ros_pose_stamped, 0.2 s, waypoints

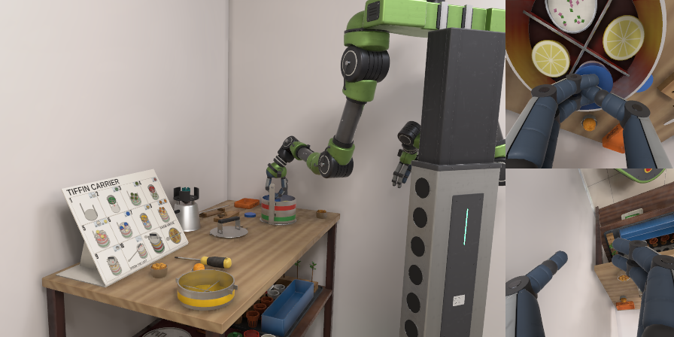R 320 -161 1011, 25 7 -97, -48 87 -6, 56, tips 0 -37 145, 12 36 146, -12 36 147. L 590 293 919, 1 0 -100, 34 94 0, 0, tips 0 -2 139, 12 2 141, -12 3 141. Base. Camera -1168 1070 1342, 92 -35 -15, -35 -94 2
right_pose: {position: {x: 0.3204, y: -0.1615, z: 1.0114}, orientation: {x: -0.252, y: 0.959, z: 0.001, w: 0.132}}
right_gripper: {position: 0.0556}
right_thumb: {thumb_x: 0.0000, thumb_y: -0.0369, thumb_z: 0.1453}
right_index: {index_x: 0.0115, index_y: 0.0360, index_z: 0.1464}
right_middle: {middle_x: -0.0115, middle_y: 0.0355, middle_z: 0.1467}
left_pose: {position: {x: 0.5900, y: 0.2928, z: 0.9195}, orientation: {x: 0.172, y: 0.985, z: 0.000, w: 0.007}}
left_gripper: {position: 0.0000}
left_thumb: {thumb_x: 0.0000, thumb_y: -0.0018, thumb_z: 0.1387}
left_index: {index_x: 0.0115, index_y: 0.0017, index_z: 0.1405}
left_middle: {middle_x: -0.0115, middle_y: 0.0027, middle_z: 0.1408}
base: {forward: 0.0000, left: 0.0000, turn_left: 0.000}

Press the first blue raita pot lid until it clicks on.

right_pose: {position: {x: 0.3227, y: -0.1600, z: 1.0117}, orientation: {x: -0.252, y: 0.959, z: 0.001, w: 0.130}}
right_gripper: {position: 0.0558}
right_thumb: {thumb_x: 0.0000, thumb_y: -0.0372, thumb_z: 0.1453}
right_index: {index_x: 0.0115, index_y: 0.0364, index_z: 0.1471}
right_middle: {middle_x: -0.0115, middle_y: 0.0364, middle_z: 0.1467}
left_pose: {position: {x: 0.5848, y: 0.2927, z: 0.9021}, orientation: {x: 0.172, y: 0.985, z: -0.008, w: -0.004}}
left_thumb: {thumb_x: 0.0000, thumb_y: -0.0216, thumb_z: 0.1268}
left_index: {index_x: 0.0115, index_y: 0.0170, index_z: 0.1331}
left_middle: {middle_x: -0.0115, middle_y: 0.0179, middle_z: 0.1332}
base: {forward: 0.0001, left: 0.0001, turn_left: 0.000}
